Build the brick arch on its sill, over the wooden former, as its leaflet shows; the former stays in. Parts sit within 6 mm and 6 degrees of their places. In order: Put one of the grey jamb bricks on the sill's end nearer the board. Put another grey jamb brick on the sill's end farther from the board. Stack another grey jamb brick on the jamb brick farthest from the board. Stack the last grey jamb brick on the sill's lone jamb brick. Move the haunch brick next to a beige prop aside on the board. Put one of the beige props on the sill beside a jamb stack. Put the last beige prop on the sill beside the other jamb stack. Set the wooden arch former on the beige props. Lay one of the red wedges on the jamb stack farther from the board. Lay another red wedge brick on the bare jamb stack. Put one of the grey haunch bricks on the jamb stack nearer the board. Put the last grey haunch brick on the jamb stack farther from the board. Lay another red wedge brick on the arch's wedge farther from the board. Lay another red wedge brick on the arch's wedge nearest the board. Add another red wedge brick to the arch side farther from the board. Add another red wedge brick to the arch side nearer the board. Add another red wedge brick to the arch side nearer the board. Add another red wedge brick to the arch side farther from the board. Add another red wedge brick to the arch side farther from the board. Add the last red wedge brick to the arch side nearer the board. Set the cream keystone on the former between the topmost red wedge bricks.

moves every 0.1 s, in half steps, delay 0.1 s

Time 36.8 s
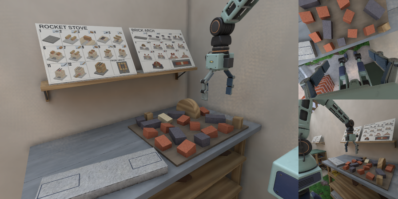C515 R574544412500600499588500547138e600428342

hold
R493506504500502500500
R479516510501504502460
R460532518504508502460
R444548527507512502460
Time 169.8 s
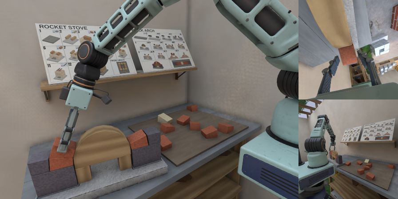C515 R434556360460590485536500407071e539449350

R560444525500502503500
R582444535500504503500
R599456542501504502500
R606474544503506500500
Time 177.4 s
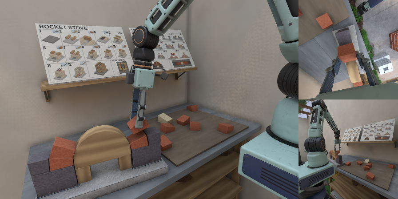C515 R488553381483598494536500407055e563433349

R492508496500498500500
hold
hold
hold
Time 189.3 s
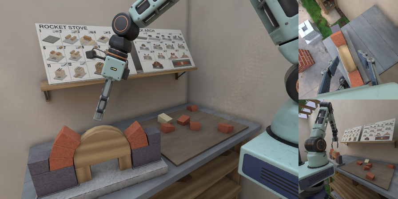C515 R464540378461592495486499599074e569433361

R595512569499542496500
R592516569499544496500
R591520567499546496500
R591522570499548496500
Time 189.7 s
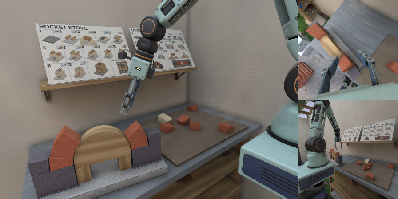C515 R482542391462593506515499599074e577429357

R592526572499550496500
R589528568497550497500
R588532570496550495500
R586534571496550495500
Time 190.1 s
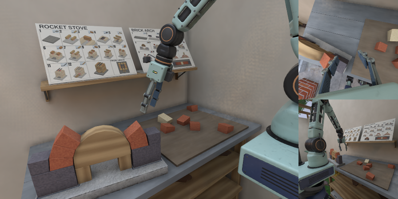C515 R503548406469593517550501587074e582428354

R586538571495552497500
R588538570495552497500
R585540570493550495500
R585542570492550496500
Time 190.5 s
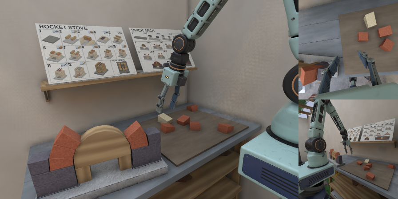C515 R524557423481595524582503557074e581429360

R583542571492552496500
R583542571492550496500
R582546569492548496500
R581548571492548496500e470532557
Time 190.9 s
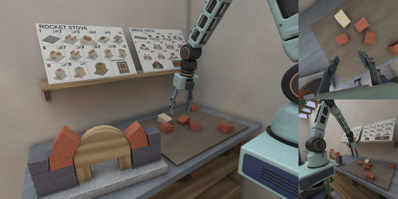C515 R541565436490597523596503526074e577432368

R578550568493544495500
R571550563493540495500
R558544550495532497500
R542538538497522497500
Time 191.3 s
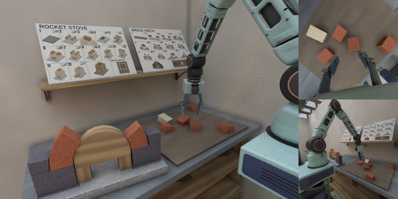C515 R560577452501599517599501489074e572442385

R527528522499512498500
R516522516500506500500
R508516509
R503510503
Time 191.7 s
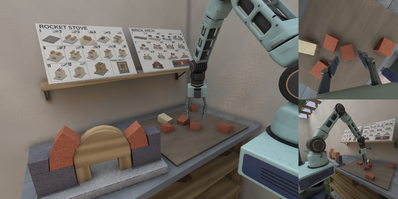C515 R565583457503599515598500480074e571446391

R500504500502500499500
R500502500
hold
hold
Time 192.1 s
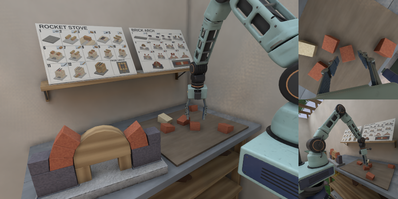C515 R565584457504599516598500481074e571447391

R497516503
R494534505497500500500
R495542507
R498538501
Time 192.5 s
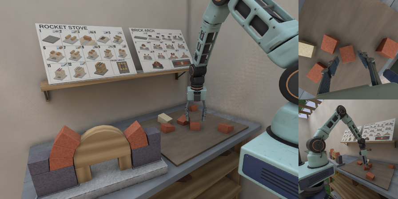C515 R564589458504599514598499480074e569451395

R500528500
R500518500
hold
R500502500
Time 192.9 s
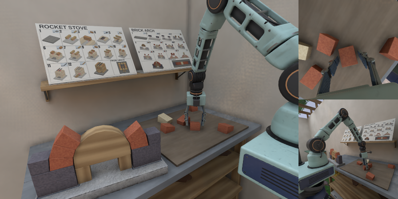C515 R564595458504599514598499480074e568453397

hold
R500500500502500499472
hold
R500500500500500500500
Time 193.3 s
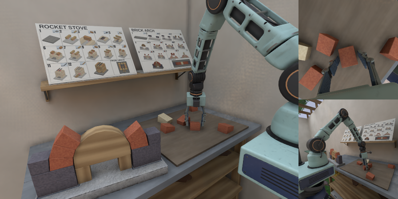C515 R564595458504599515598499481062e568453397

R500500500
hold
hold
hold
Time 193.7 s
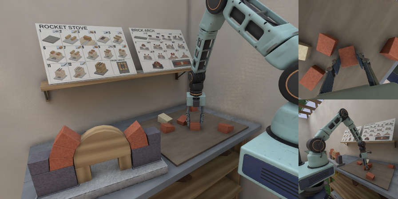C515 R564595458504599515598499481055e568453397

hold
R500480500
R499458498
R494440490498496501500
R485428476497490500500
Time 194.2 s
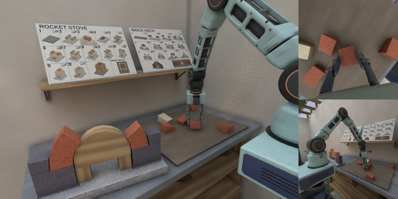C515 R564591458504599515598499480055e569451395

R467422455493478501500
R449422436490464501500
R435426426486454499500
R428432422485448497500
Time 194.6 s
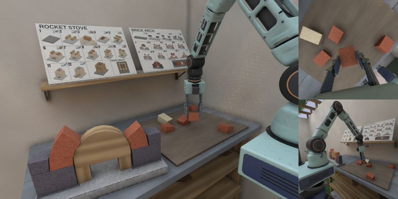C515 R557574449501599511600499497055e573440383

R423438421485444497500
R422440420485442497500
R423446421483442496500
R424448423484440493500
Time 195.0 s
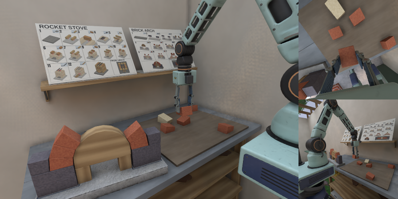C515 R541560432501600500593499537055e575435372

R425452424485442492500
R424452423488440492500
R424458423489440491500
R423460424490440488500
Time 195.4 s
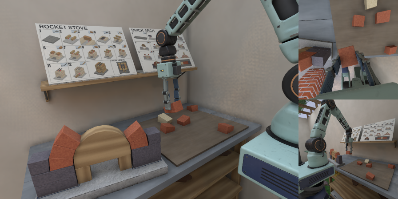C515 R522548413510599491562500578055e571434367

R425464427491442486500
R425466427494442487500
R423472424497442487500
R423478424498442486500
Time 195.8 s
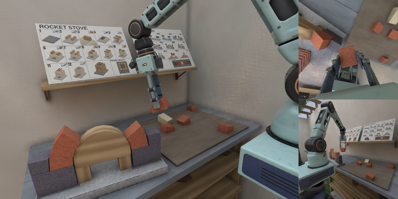C515 R506540397524597494522501598055e560438366

R420488424500442484500
R421498425501444486500
R433510436502454490500
R448518447504464492500
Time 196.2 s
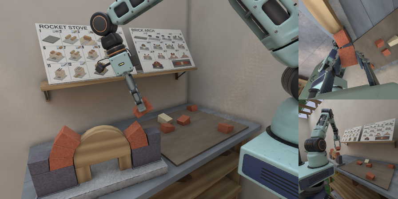C515 R490538383535594505484501599055e548444363

R465520464503478495500
R478520480500488497500
R489514491
R495510497500498500500
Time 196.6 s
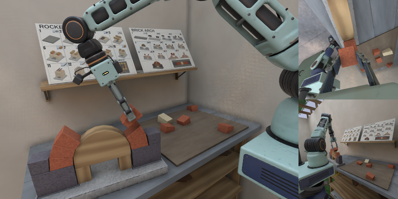C515 R481543374538592514465500594055e539451359

R499504498
hold
R500498500
hold
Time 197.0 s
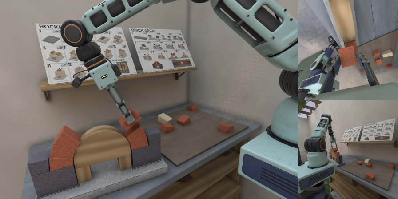C515 R481544374537592514464500593055e538451359

R498500501
R495510512
R490520522
R490528519500498500500
R493530511502498499500
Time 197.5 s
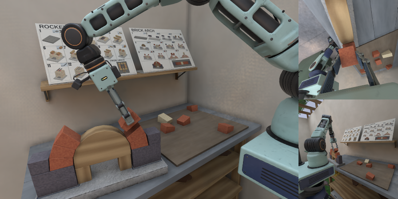C515 R480547376538592514464500593055e537453360

R498526504
R498518501500500500500
R501510502
R500506500
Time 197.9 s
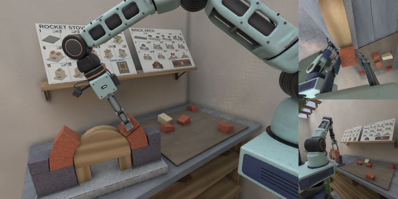C515 R479553378538591515463500593055e534456361

R500502500
R500504500500500500516
hold
hold
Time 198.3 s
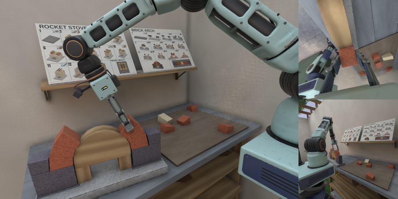C515 R479553378538592514463500593056e534456362

hold
hold
hold
R510482502
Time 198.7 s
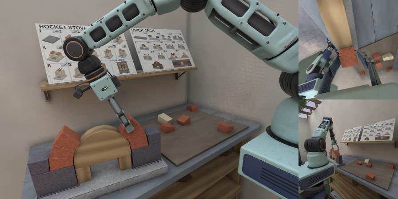C515 R479554378538591515463500593071e534456362

R519464507
R527450511
R532448513
R535450520500502500500
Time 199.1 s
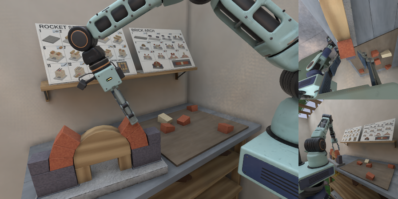C515 R483546380537592515463500593071e539452361

R543456532498504501500
R552470555498510504500
R560486577496518508500
R566500591496524511500
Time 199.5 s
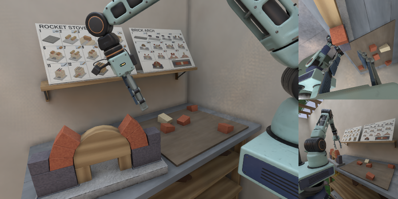C515 R493538389535593512469500595071e549444363

R569508597496526514500
R564514598497526515500
R563518599497528515500
R564520600499530517500
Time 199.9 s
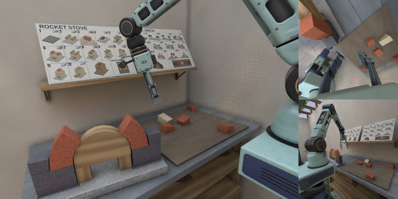C515 R508540410526596503488500599071e561439369

R563522599501530517500
R561524600503532519500
R561526600503532519500
R561528600504532517500
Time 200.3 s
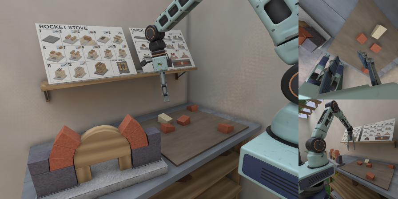C515 R522545432513599498512500599071e569438376

R558528600504532517500
R558528600507532518500
R561528600510532518500
R561528600510532518500
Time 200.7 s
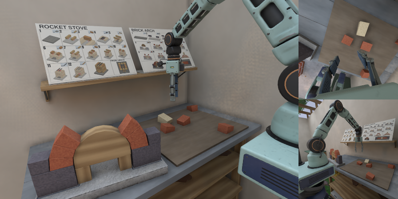C515 R535551454499600500536500593071e575441385

R560530601510532518500
R557532601511532517500
R557532601513534515500
R556532600513532515500
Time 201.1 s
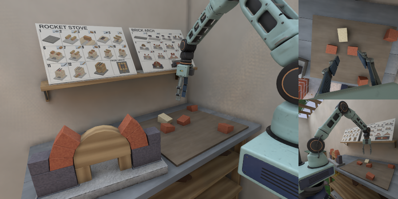C515 R549558476488599509558500581071e582446395

R557532598513530515500
R558534600513530512500
R557536601515532511500
R555538603516530510500
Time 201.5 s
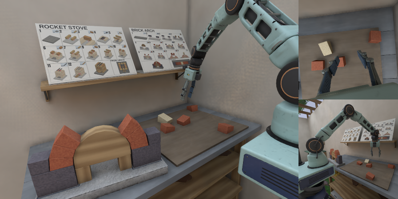C515 R562566498481596521576500565071e588454405

R556538600516528510500
R554542598516528510500
R552544592515526508500
R540540576512520505500
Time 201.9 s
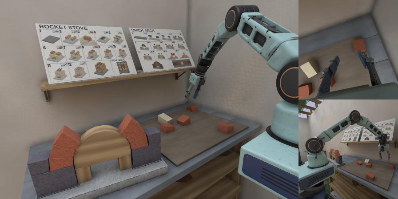C515 R575575519481592535588500547071e593467416

R528534558510514502500
R517526538507508502500
R511522522504504502500
R505514512503502500500
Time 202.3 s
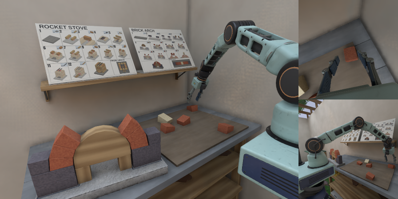C515 R581582531482589541592500539071e596479422

R500510506
R498506501
hold
R500500500500500500503
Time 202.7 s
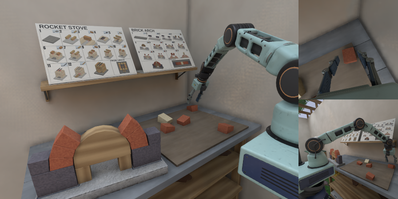C515 R582584532483589542592500538071e597481423

hold
hold
hold
R497518503
R497536505497500500500
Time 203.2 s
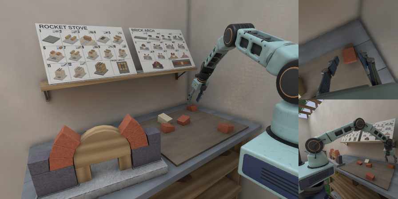C515 R582584532483589542592500538074e597481423

R498546504
R501542502
R500530500
R500518500
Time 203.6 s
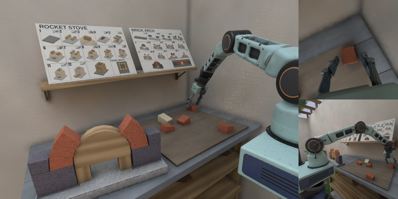C515 R582593532483590541592500538074e596489426

R500508500
hold
hold
R500500500500500500472
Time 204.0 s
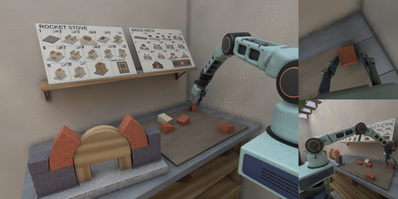C515 R581595532483590541592500538074e596489426

hold
hold
hold
hold
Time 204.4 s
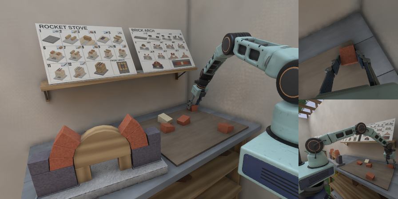C515 R582595532483590541592500538055e597489426

hold
hold
hold
R504482492
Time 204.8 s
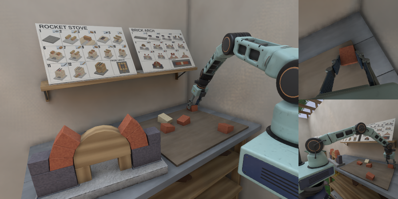C515 R582595532483590541592500538055e596489426

R504462481
R501442470500498500500
R491434455499496498500
R471432435495490497500
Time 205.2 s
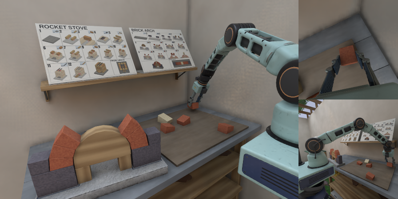C515 R582587527482590541592500539055e597481423

R453432419490486498500
R441438411489482496500
R437442410488478495500
R434446409486476493500
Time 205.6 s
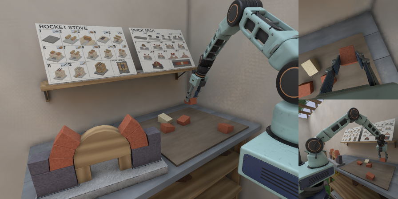C515 R571573510481592534587500550055e594463413

R429448410486476493500
R427450407488474492500
R428452409488474492500
R428452409488474492500
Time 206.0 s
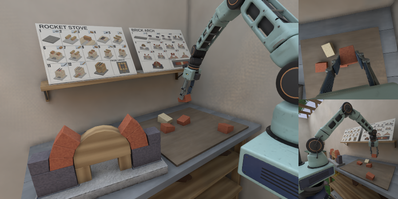C515 R554560487481596520575501567055e587448399

R427454410487474490500
R425456409488472489500
R427456407488470489500
R426456406491470489500
